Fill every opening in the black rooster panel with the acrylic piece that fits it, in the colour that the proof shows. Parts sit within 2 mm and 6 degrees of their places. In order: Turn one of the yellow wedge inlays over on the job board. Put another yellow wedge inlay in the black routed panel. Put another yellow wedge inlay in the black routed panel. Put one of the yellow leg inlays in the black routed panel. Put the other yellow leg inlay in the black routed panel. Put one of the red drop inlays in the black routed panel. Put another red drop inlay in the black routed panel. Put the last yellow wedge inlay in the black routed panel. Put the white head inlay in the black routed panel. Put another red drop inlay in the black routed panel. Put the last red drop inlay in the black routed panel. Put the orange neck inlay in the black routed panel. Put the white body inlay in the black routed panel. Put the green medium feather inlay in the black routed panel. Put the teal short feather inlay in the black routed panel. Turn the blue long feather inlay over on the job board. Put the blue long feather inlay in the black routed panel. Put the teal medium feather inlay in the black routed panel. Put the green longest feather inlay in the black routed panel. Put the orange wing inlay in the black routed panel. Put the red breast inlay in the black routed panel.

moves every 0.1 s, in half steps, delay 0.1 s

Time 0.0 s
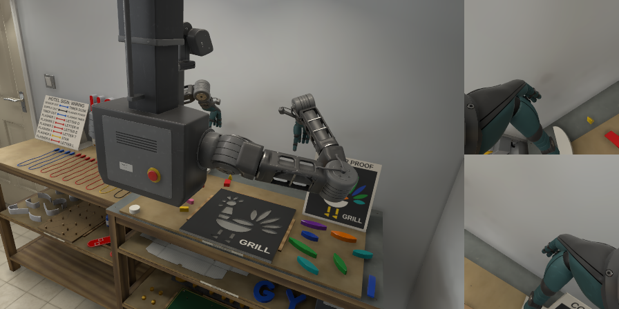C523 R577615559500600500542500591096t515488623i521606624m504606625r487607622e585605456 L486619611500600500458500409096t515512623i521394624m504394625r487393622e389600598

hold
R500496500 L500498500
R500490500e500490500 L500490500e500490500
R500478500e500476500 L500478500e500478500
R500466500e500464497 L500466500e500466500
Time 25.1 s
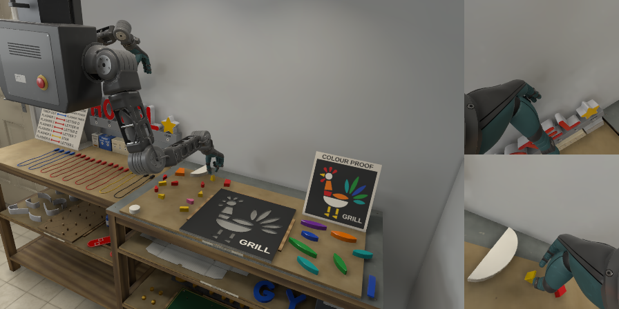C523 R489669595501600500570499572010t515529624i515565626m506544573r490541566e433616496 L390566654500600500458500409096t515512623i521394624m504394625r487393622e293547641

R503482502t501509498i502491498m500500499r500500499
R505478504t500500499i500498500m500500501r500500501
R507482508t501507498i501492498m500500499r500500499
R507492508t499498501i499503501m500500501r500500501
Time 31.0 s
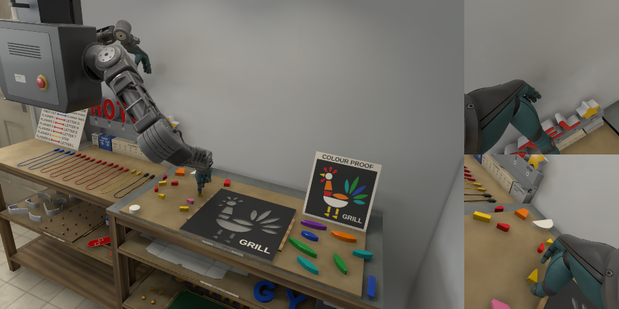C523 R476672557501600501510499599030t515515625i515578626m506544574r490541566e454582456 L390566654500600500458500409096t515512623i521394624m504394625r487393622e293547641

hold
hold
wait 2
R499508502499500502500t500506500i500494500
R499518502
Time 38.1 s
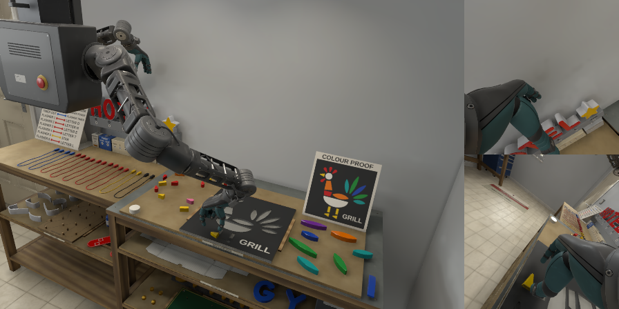C523 R489669489501600500408501539031t515515625i515578626m506544574r490541565e444579447 L391566654500600500458500409096t515512623i521394624m504394625r487393622e293547641

R405496601500492500500
R403498604500490500500
R401500603502490501500
R400500605500490503500
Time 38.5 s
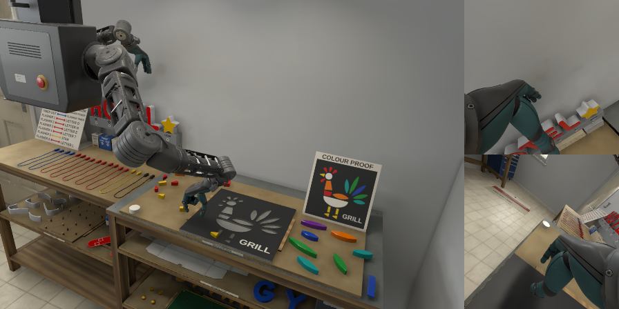C523 R470668509501600499405501533030t515515625i515578626m506544574r490541566e439583448 L390566654500600500458500409096t515512623i521394624m504394625r487393622e293546641

R400500605499490502500
R401500603500490500500
R401500600502490501500
R407502595502492501500
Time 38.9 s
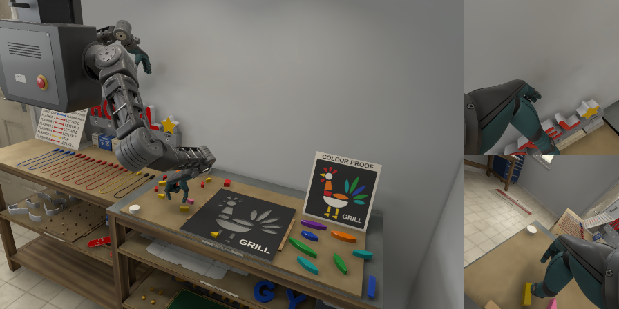C523 R449668530501600499403501526030t515515625i515578626m506544574r490541566e441590454 L390566654500600500458500409096t515512623i521394624m504394625r487393622e293546641

R418506585502492501500
R443510560
R467514532502496501500
R487514510
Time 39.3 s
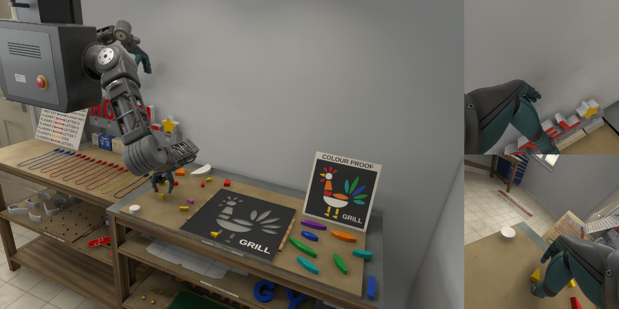C523 R435670545501600500402501522030t515516625i515578626m506544574r490541566e441597462 L390566654500600500458500409096t515512623i521394624m504394625r487393622e293546641

R496512502
R503508500
hold
hold
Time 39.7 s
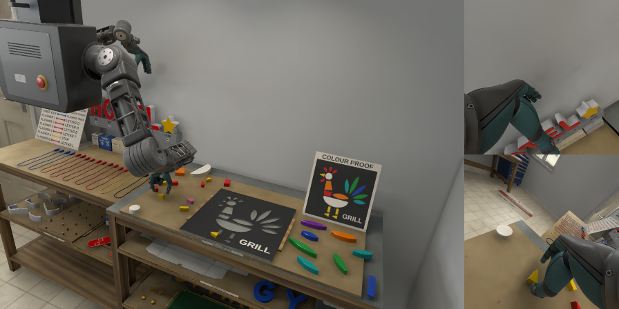C523 R434672546500600500402500521030t515516625i515578626m506544574r490541566e441598463 L390566654500600500458500409096t515512623i521394624m504394625r487393622e293546641

hold
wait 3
R498510499498502499500t500505500i500494500
R498518499
R500520500t500505500i500494500
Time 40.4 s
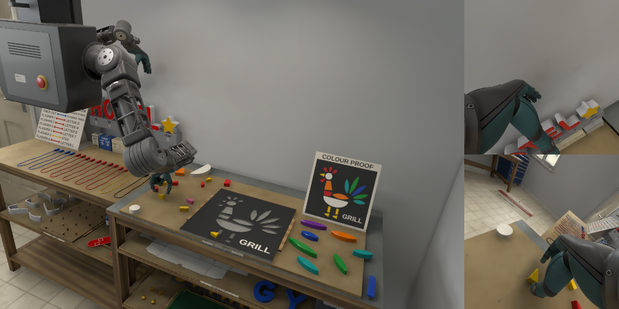C523 R434673546501600500402501522027t515518625i515575626m506544574r490541566e440598463 L390566654500600500458500409096t515512623i521394624m504394625r487393622e293547641

R500518500t500504500i500493500
R500514500t500504500i500493500
R500510500t500504500i500493500
Rt500505500i500493500
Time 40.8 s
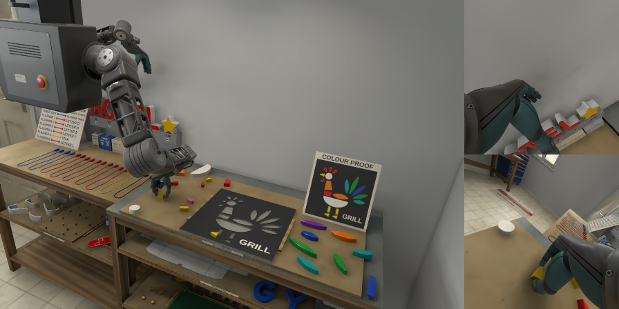C523 R434677546501600500402501522017t515523625i515567626m506544574r490541566e440599464 L390566654500600500458500409096t515512623i521394624m504394625r487393622e293547641

Rt500505500i501493500
Rt500503499i501495498
Rt500507498i501492497m500500498r500500498
Rt501511497i501490496m500500497r500500497
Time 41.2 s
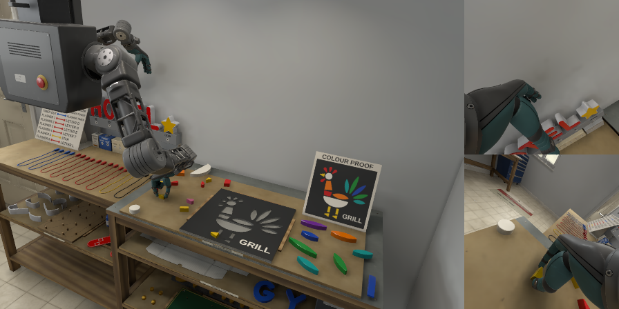C523 R434677546501600500402501522015t515524625i516563626m506544574r490541566e440599464 L390566654500600500458500409096t515512623i521394624m504394625r487393622e293547641

Rm500500497r500500497
Rm500500497r500500497
R500498500m500500497r500500497
R500490500m500500497r500500497
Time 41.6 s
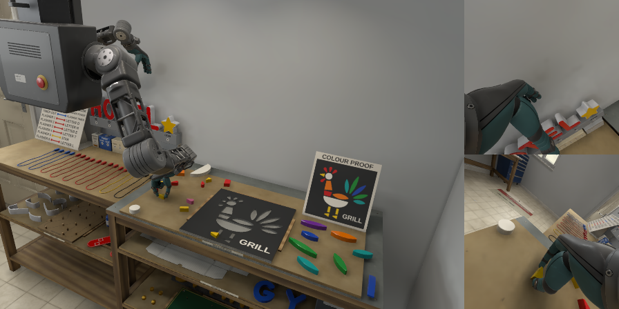C523 R434677546501600500402501522014t515525624i515563625m507544570r490541562e440599464 L390566654500600500458500409096t515512623i521394624m504394625r487393622e293547641

R501478498
R507464495m500500497r500501497e501490486
R517456485500502500500
R540460462500504500500m500500497r500501498
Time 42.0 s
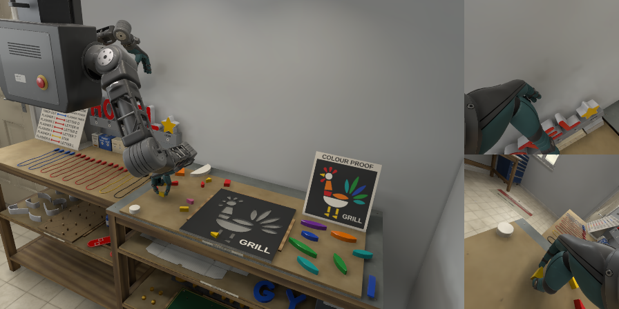C523 R435672545501600500402501522014t515525624i515563625m507544567r490541558e441597461 L390566654500600500458500409096t515512623i521394624m504394625r487393622e293547641

R567470438500506500500
R588484417499508502500m500501497r500501499e500454454
R600494405499508502500e497458459
R605500402500508500500e496464466
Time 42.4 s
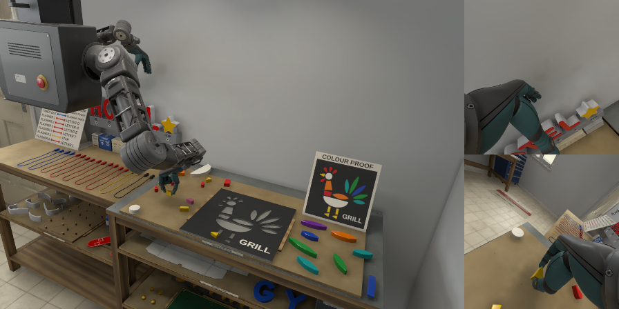C523 R449666532500600499404500526014t515525624i515563625m507545563r490542556e441588452 L390566654500600500458500409096t515512623i521394624m504394625r487393622e293547641

R606500400500508500500
R605500402500508500500
R605500402500508500500
R605500402498508499500
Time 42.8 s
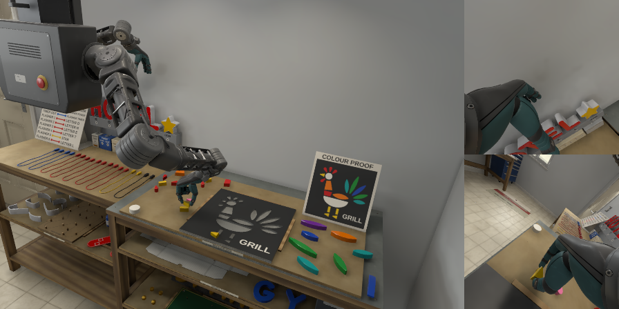C523 R471666512500600500405500532014t515525624i515563625m507545562r490543556e442582448 L390566654500600500458500409096t515512623i521394624m504394625r487393622e293547641

R606500400498508499500
R606500400498508499500
R604502404498508499500
R594506413498506499500
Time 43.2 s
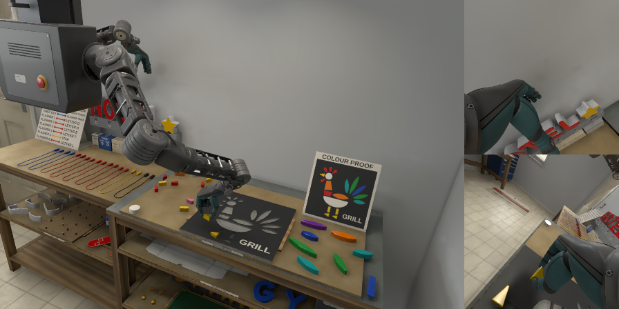C523 R492666491500600500407500537014t515525624i515563625m507545562r490543556e448580451 L390566654500600500458500409096t515512623i521394624m504394625r487393622e293547641

R578512427498506499500
R551520451
R528524474
R509524492
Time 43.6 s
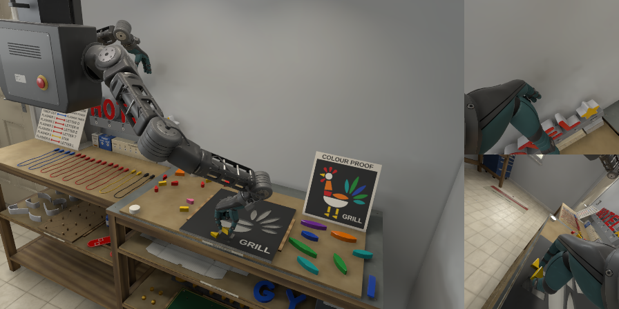C523 R506669478499600500409500541014t515525624i515563625m507545562r490543556e455580457 L390566654500600500458500409096t515512623i521394624m504394625r487393622e293547641

R504520498
R500514500
R499508502
R499504502
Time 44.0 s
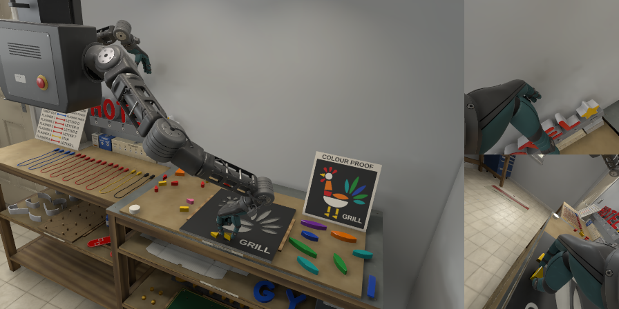C523 R507672477500600499409500540014t515525624i515563625m507545562r490543556e456582459 L390566654500600500458500409096t515512623i521394624m504394625r487393622e293547641

R500502500
hold
hold
hold
hold
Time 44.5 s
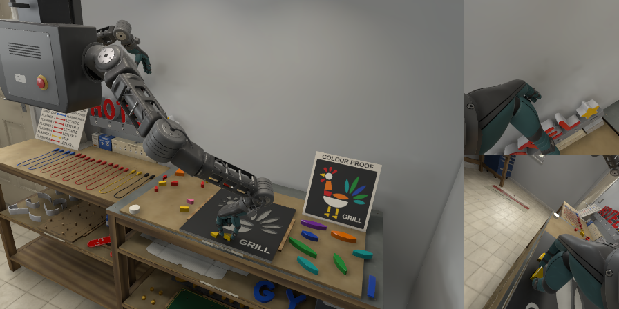C523 R507673477500600499408500540014t515525624i515563625m507545562r490543556e456582459 L390566654500600500458500409096t515512623i521394624m504394625r487393622e293547641

hold
R497502500501502496500
R496504502502502494500
R496508499
R497510500
R500508500
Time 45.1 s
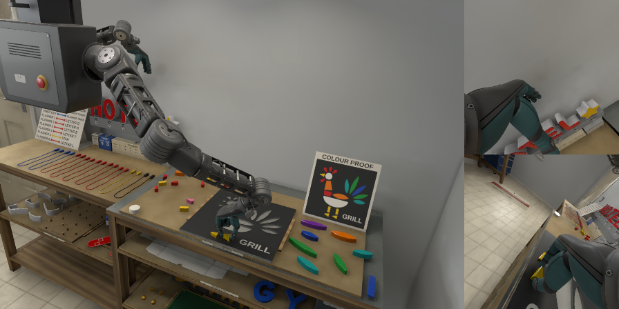C523 R507674477503600500409502541014t515525624i515563625m507545562r490543556e455582458 L390566654500600500458500409096t515512623i521394624m504394625r487393622e293547641

R500508500
hold
hold
R500500500
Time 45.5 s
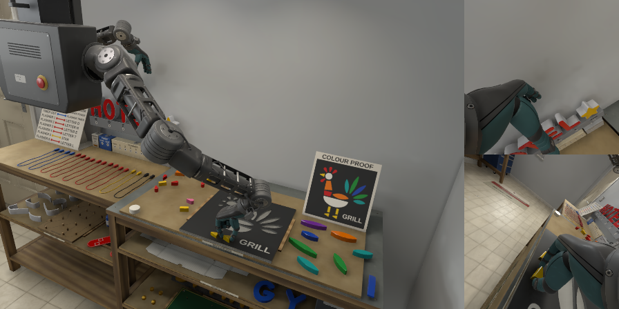C523 R507675477503600500409502541014t515525624i515563625m507545562r490543556e455583458 L390566654500600500458500409096t515512623i521394624m504394625r487393622e293547641

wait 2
Rt500505499i501495499
R500502500500502500500t501500500i500499500
Rt500498500i500502500
R500500500500500500500t500496500i500504500
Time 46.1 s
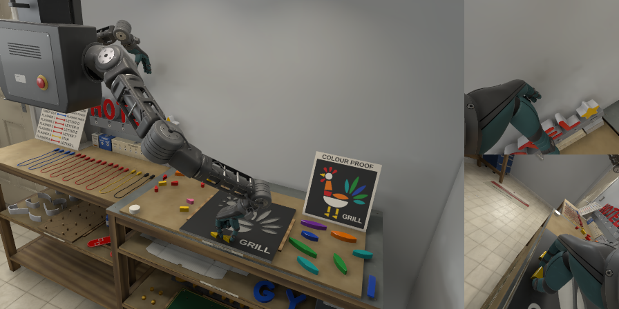C523 R507675477503600500409502542016t515524624i515565626m507545562r490543556e455583459 L390566654500600500458500409096t515512623i521394624m504394625r487393622e293547641

R500496500t500496500i500504500
R500494500t500498500i500506500m500499502r500499501
R500490500t500501500m500499506r500499505
R499486502t500501500r500498506
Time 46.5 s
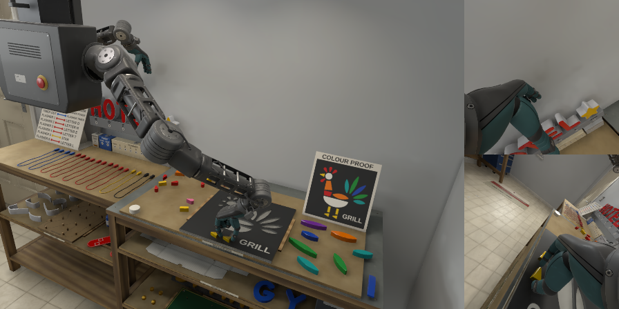C523 R507675477503600500409502541022t515520624i515570626m507544564r490542557e455583458 L390566654500600500458500409096t515512623i521394624m504394625r487393622e293547641

R490478510500508500500m500500506r500498506e487486477
R475474526500518500500m499500506r500499505
R448478553499536502500
R424484580502554501500
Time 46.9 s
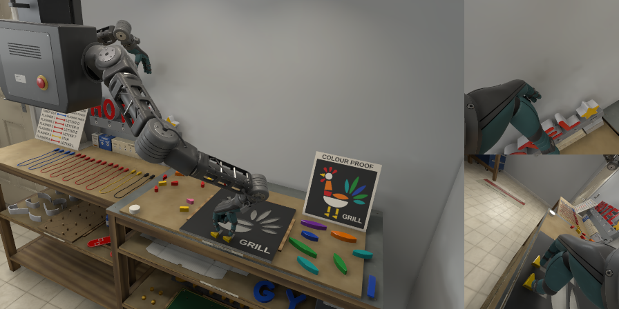C523 R502669483503600499415503553022t515521624i515572626m506544573r490540565e449581452 L391566654500600500458500409096t515512623i521394624m504394625r487393622e293547641

R409492596502566501500m500500502
R405496598502568501500
R405500601503568502500
R405502601503568502500
